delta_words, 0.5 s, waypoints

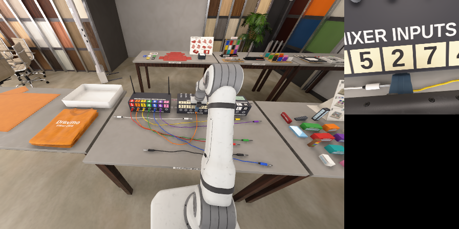R 190 581 684, 1 99 15, 100 0 -5, 0. Base. Camera 1490, 0 68 74, 100 0 0

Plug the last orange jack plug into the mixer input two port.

R up 20 near 41 tipaway 11 ccw 1 open 24 B500500500
